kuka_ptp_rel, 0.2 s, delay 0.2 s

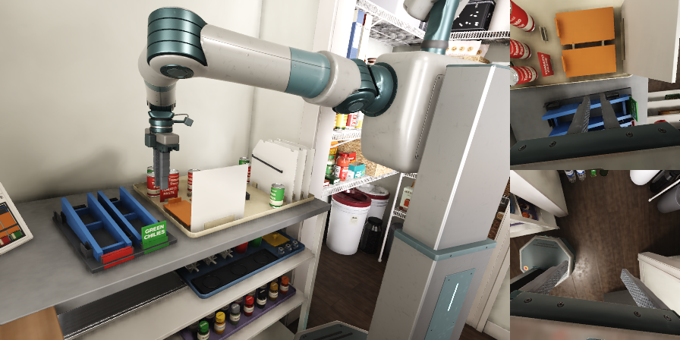R joints 21 109 -54 139 -102 56 -140, 278 -497 143, 0 0 -100, 0 -100 0, 128. L joints 50 101 -71 106 -89 69 118, 354 662 138, -1 0 -100, -93 -36 1, 24. Torso joints 765. Base. Camera -527 752 467, 87 -40 -29, -39 -92 10

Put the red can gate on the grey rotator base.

L: PTP_REL {A1 0.88, A2 -6.76, A3 1.99, A4 -5.50, A5 -2.24, A6 3.49, A7 -0.39}
